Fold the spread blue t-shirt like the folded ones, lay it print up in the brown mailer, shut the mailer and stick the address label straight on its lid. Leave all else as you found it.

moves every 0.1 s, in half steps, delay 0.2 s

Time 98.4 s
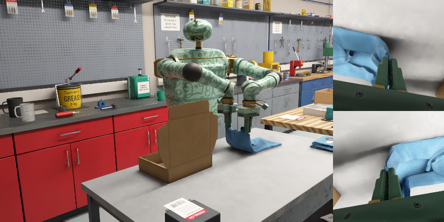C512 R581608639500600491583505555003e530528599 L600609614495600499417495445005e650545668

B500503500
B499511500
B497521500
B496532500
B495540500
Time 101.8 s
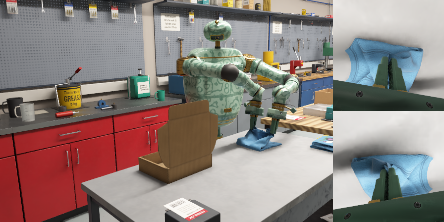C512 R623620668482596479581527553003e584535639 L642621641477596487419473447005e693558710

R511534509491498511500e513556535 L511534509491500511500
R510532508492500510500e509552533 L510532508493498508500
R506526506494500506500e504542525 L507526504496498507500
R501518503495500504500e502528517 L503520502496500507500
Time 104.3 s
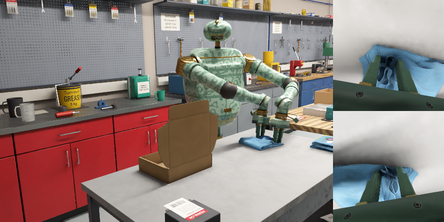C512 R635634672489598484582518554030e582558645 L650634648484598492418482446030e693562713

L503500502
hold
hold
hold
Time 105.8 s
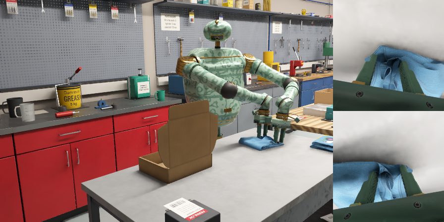C512 R637633672490598485583516554043e583558646 L652635649485599493418484446043e694561714

hold
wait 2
R498500499
R498502499 L498502499
R500506500 L498504499
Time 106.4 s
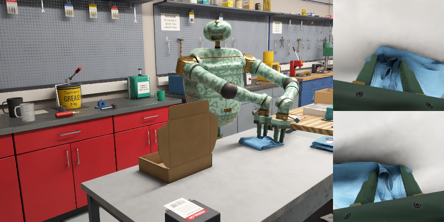C512 R637634672491598485583516554043e583558647 L652635649486599493418484446043e694561714

R500506500 L497506501
R497506501 L499506502
R497506501 L500506500
R498506499 L498506499
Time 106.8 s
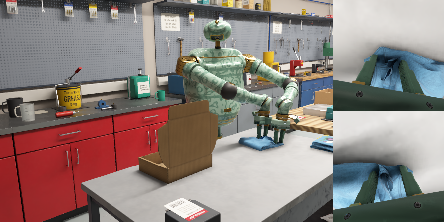C512 R637635672491598485583516554043e583558647 L652636649486599493418484446043e693562714

L497506501
hold
R498506499
hold
R498504499500500500500
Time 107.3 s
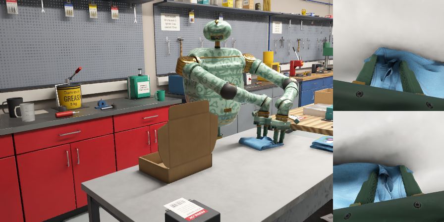C512 R637635672491598485583516554043e582559647 L652636649486599493418484445043e693562713

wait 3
R498506499
hold
hold
R498504499499500502496 L497506501499500502496
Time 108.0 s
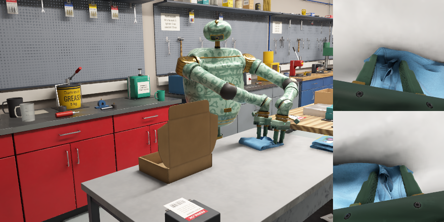C512 R637635672491598485583516554043e582559647 L652636649486599493418485446043e693562713

R497504498
R495506497498500503496 L497506498498500503496
R495506497497500505500 L495506497497500505500
R495504497497500505496 L495504497497500505496
R494504494497500505500 L494504499497500505500
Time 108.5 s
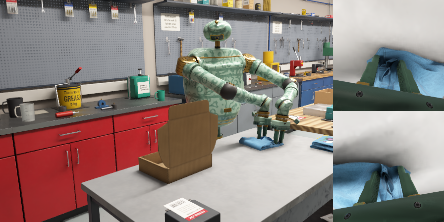C512 R637635672491598484583517554035e582559647 L652636648485599492418483446035e693562713

R494504494497500505495 L494506499497500505496
R493504496497500505500 L494506499497500505500
R493504496497500505496 L497504498495500504496
R494504494 L495504497
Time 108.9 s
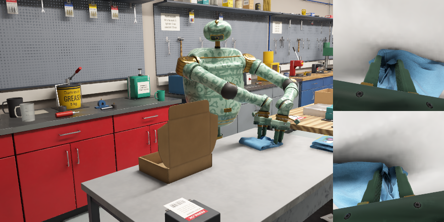C512 R636635671487598482582520554027e584558648 L651636648482598491418480446027e693563714

R494504494496500503496 L495504497498500503496
R494504494 L495504497
R493504496499500502495 L494504499499500502495
R493504496 L494504499
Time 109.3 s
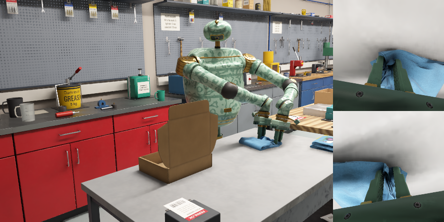C512 R635635671485597480581523553020e584558648 L650636647479597489419476446020e693564715

R493502496500500500495 L495502497500500500495
R494504494 L495504497
R494504494500500500497 L494504499500500500495
L494504499
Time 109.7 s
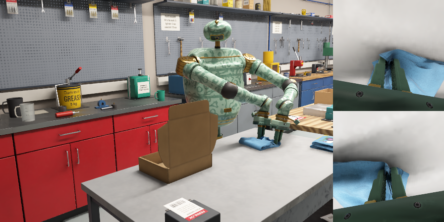C512 R634635670485597480581523553011e583558647 L649636647479597488419476446013e693564715

R495504497500500500495 L496506500501500498495
R495504497502500501495 L496506500501500498495
L497506501
hold
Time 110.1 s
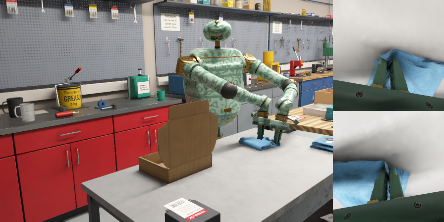C512 R634635669485597480581523553006e583558646 L648636646479597488419476446009e692564714

hold
R498506499
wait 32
R498500499500500500500 L497500501
R497494498501500498500 L497494501503502499500
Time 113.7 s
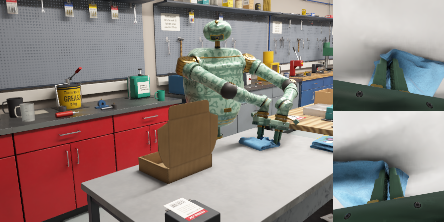C512 R634635669485597481581523553006e583558647 L648636646479597488419476446009e692564714

R497486498502500497500 L496488500504502497500
R497478498502500497500 L497480498503500495500
R496474500505500496500 L495474497503500495500
R496472500505500496500 L497472498505500496500
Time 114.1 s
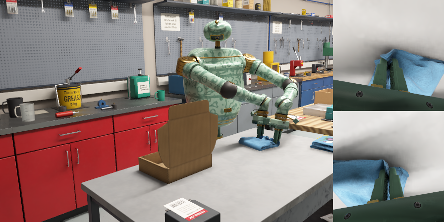C512 R633633669487597481582521554006e582556644 L648633646481598490418479446008e693562713

R495472497503500495500 L497472498505500496500
R496476500502500497500 L497474498503500495500
R497480501502500497500 L497480498503502495500
R498486499 L498486499
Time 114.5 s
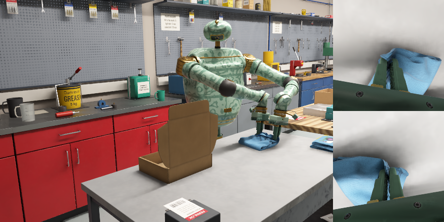C512 R632627669491598484582517554006e579553640 L647628645485599492418483446008e693558710

R498492499 L498492499
hold
hold
hold
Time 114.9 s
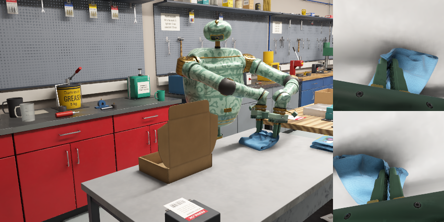C512 R632625669492598484583516554006e579552639 L647626645486599494417485446008e693557709

R496492500501500498500 L497490498498500499500
R494482499500500496500 L494480499495498497500
R492470498499502493500 L490470497491498495500
R489462499499502490500 L489464499489500496500
R489456499500502488500 L490456497487500495500
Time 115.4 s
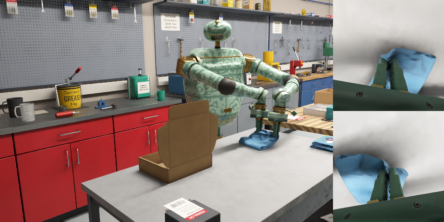C512 R632623668493599484583514554006e578551637 L646624645487599492417484446008e693556709

R491454500498502487500 L491452500485498494500
R493454501498504487500 L491452500485498494500
R494452503498504487500 L493452501485500494500
R495450504498502487500 L495450502485500494500
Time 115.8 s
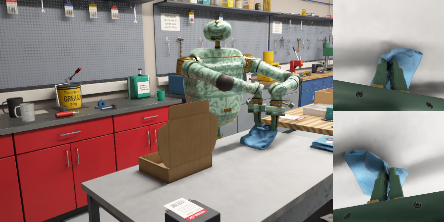C512 R630614668501599483585508553006e575545632 L644615644491598482417482447008e695553709

R498450503498502487500e491474488 L496450503485500494500
R500452504500502488500 L496450503485500494500
R501452507500502488500 L498450503483498493500
R502452508498504487500 L501452507485498494500
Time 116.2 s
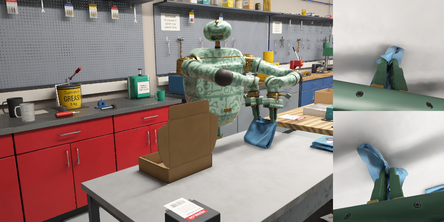C512 R629604669511598481586500551006e572538629 L643605645495596471417480449008e698548711

R506452510498504487500 L504452509486500492500
R509452512498502487500 L508452511485500494500
R512452516498502487500 L511452513485500494500
R514454517498502487500e509474505 L513454514485500494500
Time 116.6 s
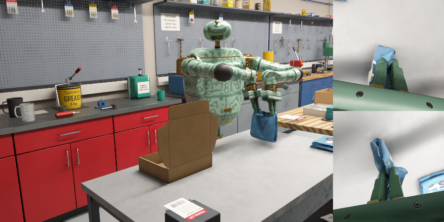C512 R630593670520596479587493549006e572531628 L643594646499592460416478450008e700544712

R515456518497502489500e510476506 L516454513485498494500
R516458516499502490500 L517458514488498493500
R516462516499502490500 L515462515490500494500
R514470512500502491500 L511470513490500497500
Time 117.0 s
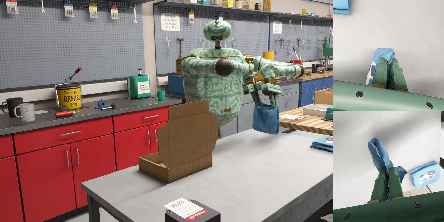C512 R633582674529593477587485548006e574524629 L647583649504586449415476453008e705538718

R509478509499502493500 L509478509492500498500
R504488505499500497500 L504488505497500498500
L502496501
hold
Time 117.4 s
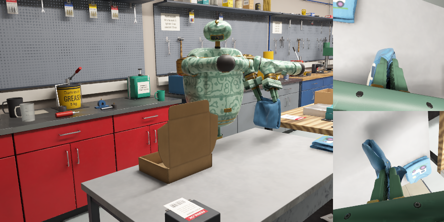C512 R636577676534591476586481547006e576520631 L649577651506583444415475454008e706536721

R499498502
hold
hold
hold
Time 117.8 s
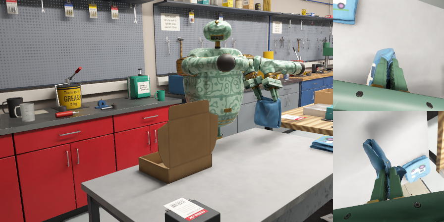C512 R636577676533591476586481547006e576520631 L649577651506583444415475454008e706536721

hold
hold
hold
hold
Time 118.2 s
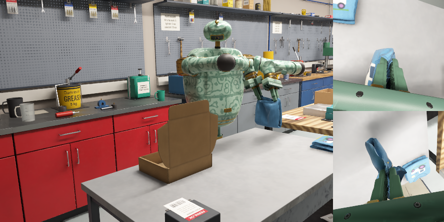C512 R636576676533591476586481547006e576520631 L649577651506583444415475454008e706536721

hold
hold
B500498501
B500493501
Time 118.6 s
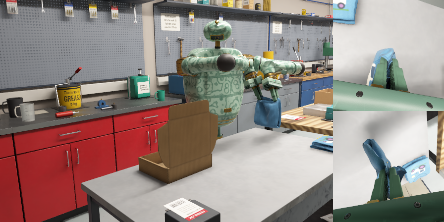C512 R636577676533591476586481547006e576520631 L649577651506583444415475454008e706536721

B499487502
B499481504
B499476505
B498471505
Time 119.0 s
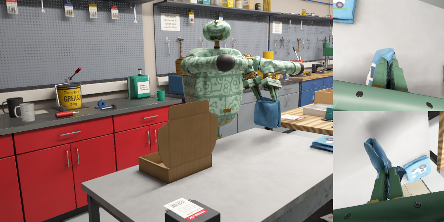C512 R633577674533591476586481547006e572520628 L646577650506583444415475454008e702536720

B498466506
B498461507
B498456508
B498452509
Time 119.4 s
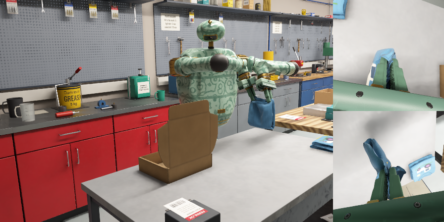C512 R624577671534591476585481549006e564520624 L638577646507583444416475452008e693536717

B498449509
B497446510
B497443511
B497440511
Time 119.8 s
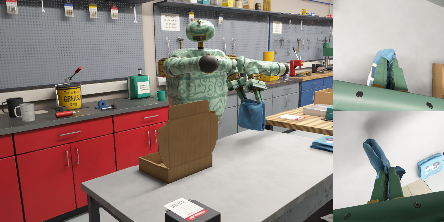C512 R605577662534591477584481551006e545520612 L619577638509583445417475450008e670536710

B497438511
B497436511
B497436512
B497436512
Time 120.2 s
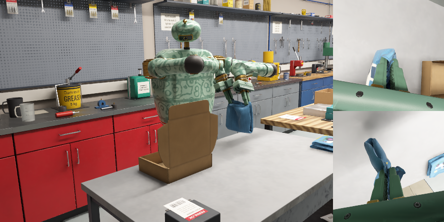C512 R586577653535591478582481553006e530520603 L602577629510583445419475448008e653536704

B497435512
B497436512
B497437511
B497438511
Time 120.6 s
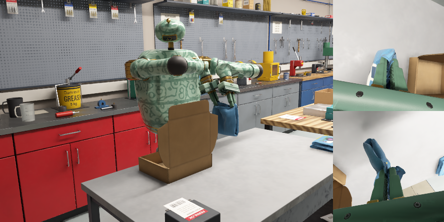C512 R565577641536591480580481556006e510520589 L581577618512583445421475445008e629536694

B498441511
B498443510
B497446510
B497449510
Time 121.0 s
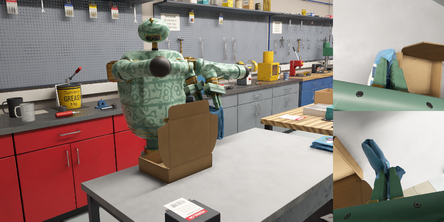C512 R541576627537591481578481559006e487520572 L558577605514583446423475442008e602536682

B498453509
B498457508
B498461507
B498466506
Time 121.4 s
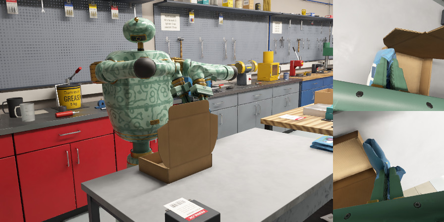C512 R525576617537591482577481561006e473520561 L543577595516583446424475440008e585536674

B499471505
B499477504
B499482503
B499487502
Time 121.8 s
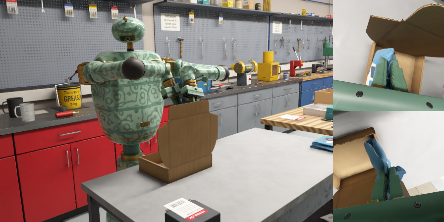C512 R515576610537591483576481563006e464520554 L533577589517583446425475438008e574536668

B500493501
hold
hold
hold
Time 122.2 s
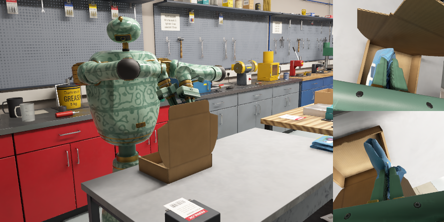C512 R511576608538591483575481563006e462520552 L529577586517583447426475438008e571536667

hold
hold
hold
hold
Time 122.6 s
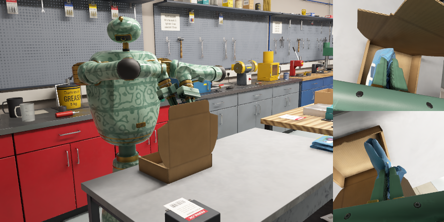C512 R511576608537591483575481563006e462520552 L529577586517583446426475438008e572536667

hold
hold
hold
hold
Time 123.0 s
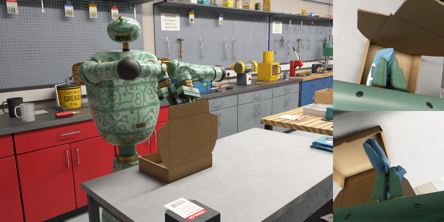C512 R512577608537591483575481563006e462520552 L530577586517583446426475438008e572536667

hold
hold
hold
hold
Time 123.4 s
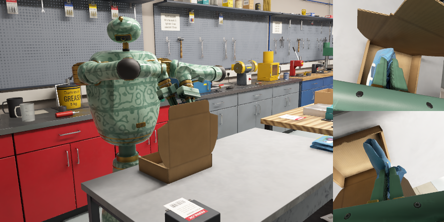C512 R512577608537591483575481563006e462520552 L530577586517583446426475438008e572536667

hold
hold
hold
hold
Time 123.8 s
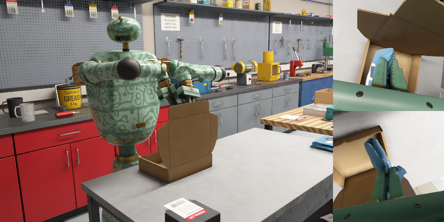C512 R512577608537591483575481563006e462520552 L530577586517583446426475438008e572536667

hold
hold
hold
R500500500 L500500500
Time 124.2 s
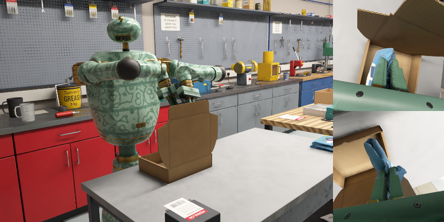C512 R512577608537591483575481563006e462520552 L530577586517583446426475438008e572536667

R504504497 L504504497
R510510494 L510510494
R516520493 L516520493
R516528493 L517528491
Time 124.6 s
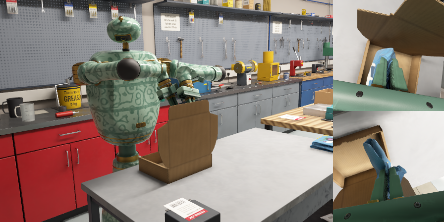C512 R512577608537591483575481563006e462520552 L530577586517583446426475438008e572536667

R512534495501500498500 L513536493
R508538498 L509540496498498499500
R504540500501500498500 L505542498499498497500
R502540501 L502542501
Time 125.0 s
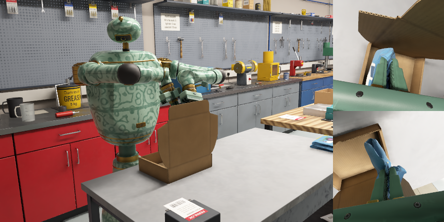C512 R515584606538591483575480563006e462528551 L533585584517583447426475438008e571542669

R502542501501500498500 L502542501501500498500
R502542501e494544499 L502542501501500498500
R500542500501500498500e492544498 L502542501502500497500
R498540499502500497500e490538497 L501540498502500497500
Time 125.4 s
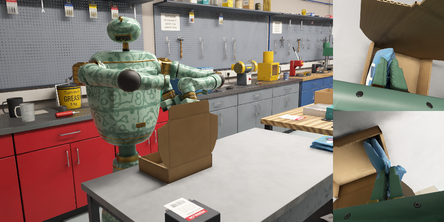C512 R516592606538591483575480562006e462533552 L534593584518583447426476437008e570546669

R490532490505498496500e479528484 L491532488502500497500
R478524481505498496500e469522474 L479524479502500497500
R472516473503500495500 L472516473505500496500
R470512472502500497500 L468512471
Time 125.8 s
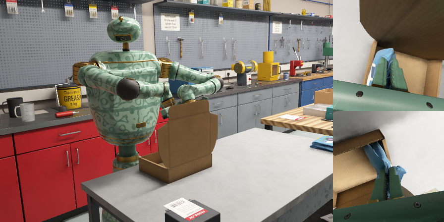C512 R515601604540590485575477562006e457542549 L533602583520583448425479437008e568551665

R470514472504500497500 L470512472502500497500
R472516473504500497500 L473516474503498495500
R473518474505500496500 L473518474503500495500
R473520474503500495500 L474520472502500497500
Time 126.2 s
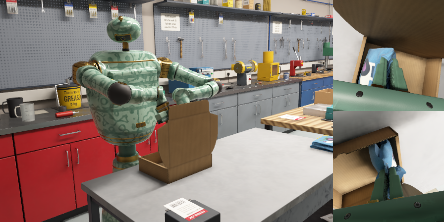C512 R509604598543590487574473562006e449545543 L527605577522584450424483437008e563554655

R475522475503500495500 L476520473504500497500
R476522473505500496500 L476522473505500496500
R478524474 L476524473503500495500
R477524476504500497500 L477526476502500497500
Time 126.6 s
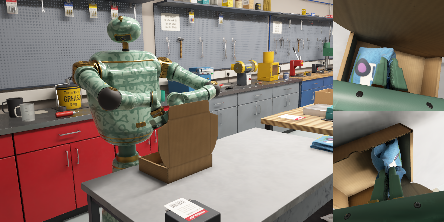C512 R503609593546588489573469561006e439549538 L521609571525585453424487436008e558557646

R479526477503500495500 L479526477502500497500
R480528478503500495500 L480528478
R479530479502500497500 L479530479502500497500
R481532480502498497500 L481530480502500497500
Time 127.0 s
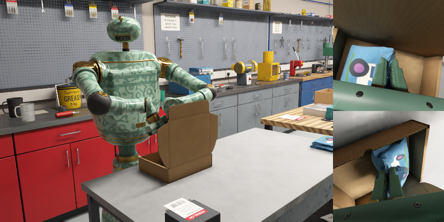C512 R499615587548587491572466560006e429553535 L516615566527585455424490436008e552561640

R483534481505500496500 L483532481
R483534481 L485534482501500498500
R485532482502500497500e472510496 L486532483502500497500
R487530486 L489530487
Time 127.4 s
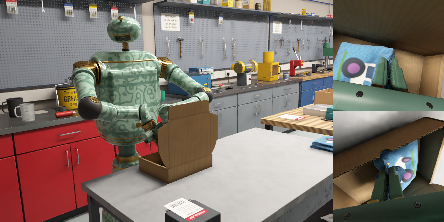C512 R495622583550586493572463559006e421557533 L513622561529585456424493436008e547564636

R491524491 L491526491501500498500
R494518494503500499500 L494518494
R497510498 L497510496
hold
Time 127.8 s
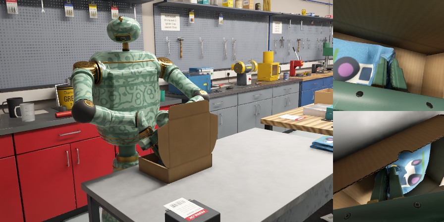C512 R492628580551586494571462559006e417559533 L510629559530585457423495436008e543567633

hold
hold
hold
hold
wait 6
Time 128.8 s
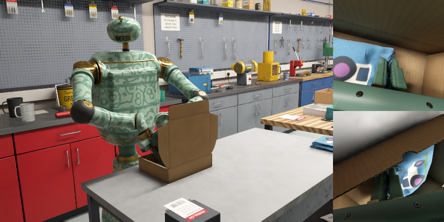C512 R492629580551586495571461559006e417559533 L510629558530585457423495436008e542567633

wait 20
R498508499497500501500 L498504499
R497514496496500503500 L497508498499500502500
R496514495498500503500 L495510497498500503500
R494512494497500505510 L494508494496500503506
R493508496494500506508 L492504493496500503500
R493504496494498506506 L491502495495500504508
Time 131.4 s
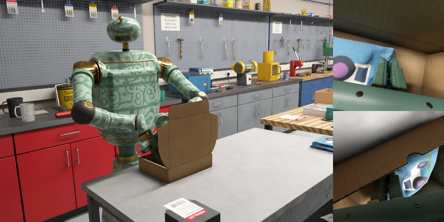C512 R492631579550586493572463559006e417560534 L509631558529585456424493436008e542567633

R490500492494500506500 L491500495494500506500
R490500490494500506500 L490498492494500506500
R488500489494500506500 L488498489494500506500
R486500488493500508500 L486500488493500508500
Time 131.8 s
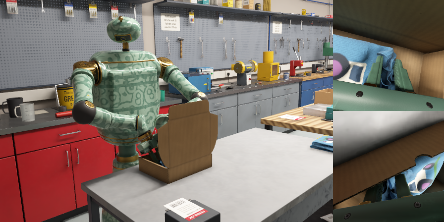C512 R490632578546588490573469561022e418559534 L508632557526585454424489436022e541568634

R486498488493500508500 L484500487492500510500
R486496488493500508500 L484498487492500510500
R483498486492500510500e507486495 L484498487493500508500
R483500486492500510497 L484500487493500508497
